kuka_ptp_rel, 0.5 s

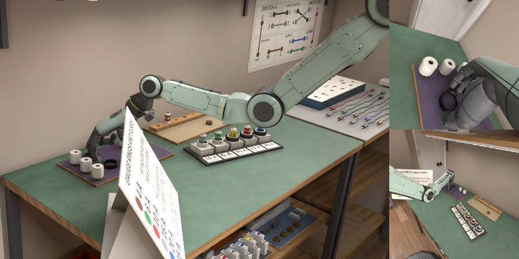R joints -11 33 62 17 -62 -30, 754 203 35, 0 0 -100, 80 60 0, 55, tips 19 19 148, 30 93 150, 8 94 150, -13 48 79. Torso joints 724. Base. Camera -130 1282 723, 45 -81 -38, -86 -51 8

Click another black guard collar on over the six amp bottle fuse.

PTP_REL {A1 0.03, A2 0.16, A3 -1.64, A4 0.26, A5 1.37, A6 -0.52}
GRIP(53.4)
SET_thumb({thumb_x 0.1, thumb_y 2.2, thumb_z 0.1})
SET_index({index_x -0.5, index_y -2.5, index_z 0.0})
SET_middle({middle_x 0.0, middle_y -2.4, middle_z -0.2})
